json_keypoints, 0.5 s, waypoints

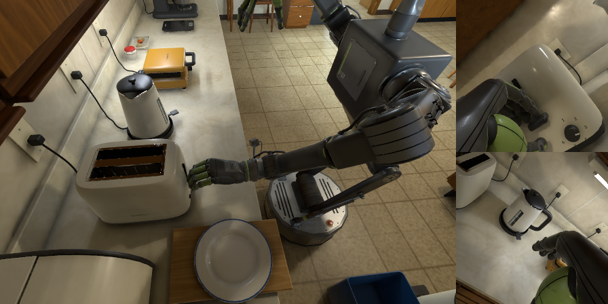R 424 -55 372, 0 0 -100, 100 0 0, 96, tips 15 -12 123, 21 106 124, 4 106 125, -13 107 122, -28 104 102. L 648 285 83, 74 1 -67, -67 -2 -74, 29, tips 15 -25 124, 21 -69 125, 4 -69 125, -12 -69 121, -27 -71 109. Camera 599 645 636, -7 -64 -77, -99 10 1
{"right": {"points": [424.2, -54.5, 492.3, 366.0, -54.5, 372.4, 482.0, -54.6, 372.1], "thumb": [14.9, -12.0, 123.1], "index": [21.1, 105.6, 124.2], "middle": [3.9, 106.3, 125.3], "ring": [-12.5, 106.7, 121.6], "little": [-28.2, 104.3, 102.2]}, "left": {"points": [559.5, 283.9, 163.7, 631.9, 284.1, 64.9, 664.7, 285.1, 101.1], "thumb": [15.2, -24.9, 123.9], "index": [21.4, -68.8, 125.5], "middle": [3.9, -68.7, 125.0], "ring": [-12.4, -69.4, 121.3], "little": [-27.1, -70.9, 109.2]}}

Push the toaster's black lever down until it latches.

{"right": {"points": [424.0, -54.6, 492.3, 365.8, -54.5, 372.4, 481.8, -54.6, 372.2]}, "left": {"points": [558.8, 283.7, 157.8, 631.2, 284.2, 59.1, 663.9, 285.1, 95.1], "thumb": [15.3, -24.9, 123.9], "index": [21.4, -68.9, 125.5], "middle": [3.8, -68.8, 124.9], "little": [-27.2, -71.1, 109.2]}}
